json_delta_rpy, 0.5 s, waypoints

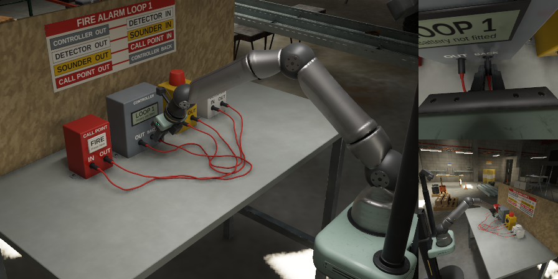R 755 164 51, 57 0 -82, 0 -100 0, 12. Camera -378 1215 857, 58 -67 -47, -76 -66 0

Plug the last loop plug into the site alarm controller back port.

{"arm": {"position": {"x": 15.6, "y": 0.3, "z": 0.0}, "rotation": {"roll": 0.0, "pitch": -0.2, "yaw": 0.0}, "grip": 0.00}}
